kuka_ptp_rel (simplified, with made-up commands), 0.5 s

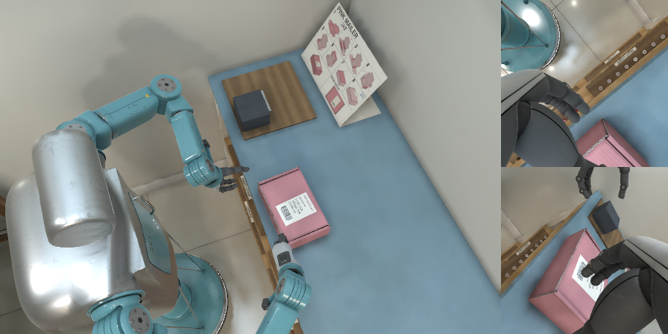R joints 34 43 -30 109 75 -73 -53, 453 -184 173, 28 3 -96, 8 100 6, 84, tips 15 -3 124, 21 96 126, 4 96 125. L joints 73 31 -90 124 48 -96 -89, 421 119 173, 86 4 -51, 52 -7 85, 69, tips 15 -5 124, 22 -89 125, 4 -89 125. Torso joints 422. Base. Camera 287 -418 1354, 14 42 -90, 92 -38 -4

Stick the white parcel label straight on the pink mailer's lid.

R: PTP_REL {A1 -1.08, A2 3.29, A3 2.51, A4 1.10, A5 3.36, A6 -0.54, A7 -1.34}
R: GRIP(96.0)
R: SET_thumb({thumb_x -0.1, thumb_y -8.3, thumb_z -1.1})
R: SET_index({index_x 0.1, index_y 7.5, index_z -1.0})
R: SET_middle({middle_x -0.1, middle_y 7.7, middle_z 0.1})
L: PTP_REL {A1 0.89, A2 3.38, A3 0.93, A4 2.71, A5 1.34, A6 -0.08, A7 -0.97}
L: GRIP(87.4)
L: SET_thumb({thumb_x -0.1, thumb_y 7.2, thumb_z 0.1})
L: SET_index({index_x -0.7, index_y -7.3, index_z 0.1})
L: SET_middle({middle_x -0.1, middle_y -6.9, middle_z 0.1})
